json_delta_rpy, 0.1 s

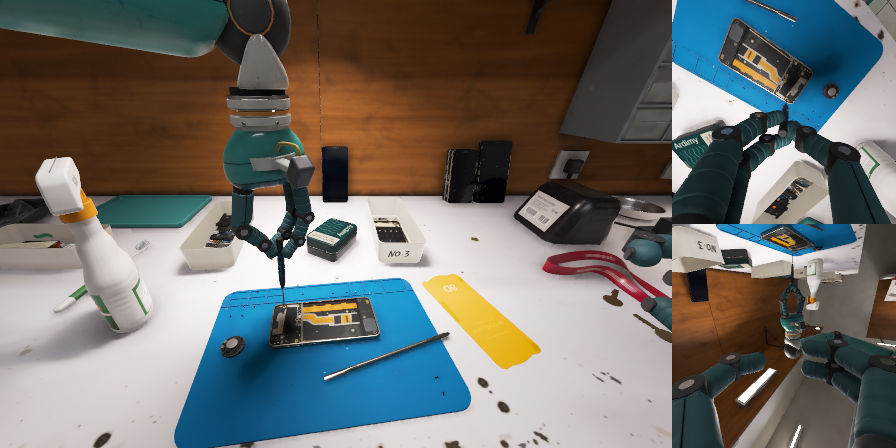R 338 -222 932, 50 87 0, -87 50 -1, 33, tips 0 -26 130, 12 25 131, -12 24 131. L 475 73 866, 1 0 -100, -58 82 0, 0, tips 0 9 145, 12 -7 147, -12 2 144. Base. Head -1 29. Camera 199 -1 1047, 88 -1 -48, -1 -100 0

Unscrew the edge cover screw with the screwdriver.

{"left": {"position": {"x": 0.0, "y": 0.0, "z": -0.9}}}
